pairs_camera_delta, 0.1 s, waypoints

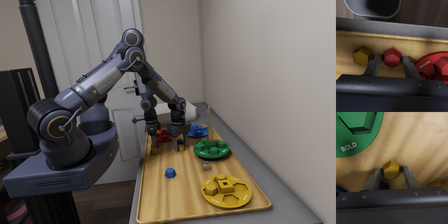R 65 174 1002, 10 95 29, -83 24 -50, 51. L -74 169 1064, 10 95 29, -5 -28 96, 51. Base. Camera 1289, -10 -95 -29

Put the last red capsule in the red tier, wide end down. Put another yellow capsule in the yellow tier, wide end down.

R: position x=+1 y=-1 z=+0 rotation rx=+0.2 ry=+0.4 rz=+0.3 grip=-20 | L: position x=+0 y=+0 z=+0 rotation rx=+0.0 ry=+0.0 rz=-0.1 grip=-20 | base forward=+0 left=+0 turn_left=+0.0
